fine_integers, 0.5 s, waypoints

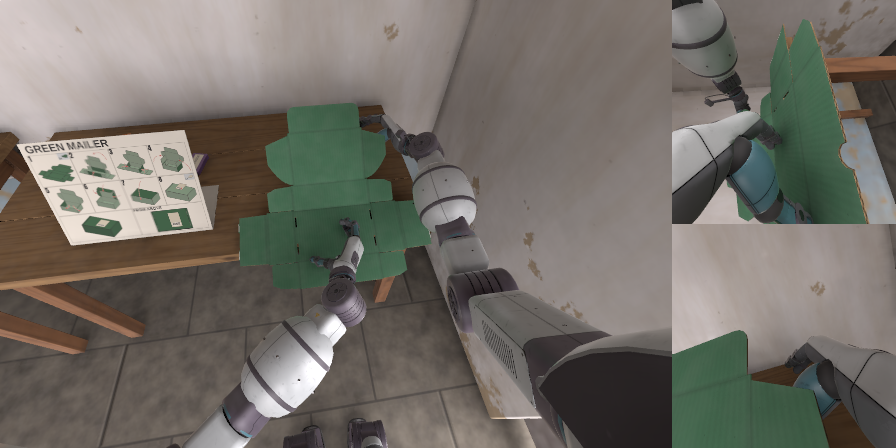R 895 -208 121, 34 77 -54, 94 -26 22, 119, tips 21 -14 152, 30 130 153, 6 130 155. L 554 -55 20, 74 47 -49, -60 78 -15, 119, tips 29 11 152, 28 -130 153, 6 -130 154. Base. Camera 115 -10 744, 57 -8 -82, -14 -99 0
89479,-20819,12108,-18518,-15944,-12051,11900,2149,-1432,15165,2954,13010,15340,577,13047,15488,55438,-5471,1980,-7612,19458,2368,11900,2886,1081,15155,2751,-13002,15327,586,-13012,15432,0,0,0

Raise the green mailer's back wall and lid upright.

81220,-20108,17556,-17528,-16662,-11557,11900,2172,-1438,15197,2950,13027,15336,577,13076,15484,55712,-5301,1211,-7633,20710,3131,11900,2581,908,15139,3646,-12882,15331,583,-12979,15385,62,30,6
